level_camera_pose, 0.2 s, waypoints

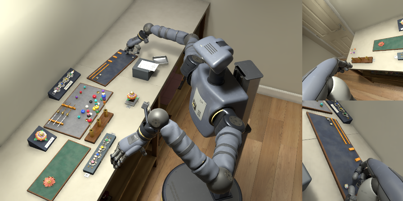R -114 1382 1890, -3 100 0, -100 -3 -3, 7, tips 18 31 106, 18 63 108, 6 44 74, -10 40 66, -22 39 59. L -73 1046 782, 0 100 0, 96 0 28, 96, tips 15 12 123, 21 -106 124, 4 -106 125, -13 -107 122, -28 -104 102. Base. Camera 1420, 1 69 72, 100 -1 0
R471846723497600500400497497007t500500500i500500500m500500500r500500500l500500500 L482762446500600500596500528096t500500500i500500500m500500500r500500500l500500500 B500500500

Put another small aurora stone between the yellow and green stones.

R471848723497600500400497497007t500500501
